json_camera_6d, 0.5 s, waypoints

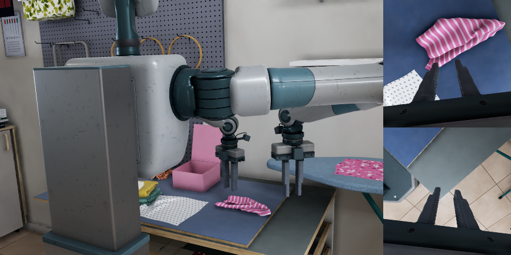R 333 212 1245, 4 98 20, 99 -8 15, 30. L 160 242 1552, 4 98 21, 59 14 -80, 36. Base. Camera 657, -4 -98 -20
{"right": {"position": [0.333, 0.212, 1.245], "rotation": [-0.163, -0.188, 0.969, 0.986, -0.075, 0.152], "gripper": 0.030}, "left": {"position": [0.160, 0.242, 1.552], "rotation": [0.808, -0.155, 0.568, 0.587, 0.143, -0.797], "gripper": 0.036}, "base": [0.000, 0.000, 0.000]}

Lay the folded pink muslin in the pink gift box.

{"right": {"position": [0.332, 0.212, 1.245], "rotation": [-0.163, -0.187, 0.969, 0.986, -0.075, 0.152], "gripper": 0.030}, "left": {"position": [0.127, 0.261, 1.576], "rotation": [0.507, -0.194, 0.840, 0.861, 0.070, -0.504], "gripper": 0.036}, "base": [0.000, 0.000, 0.000]}
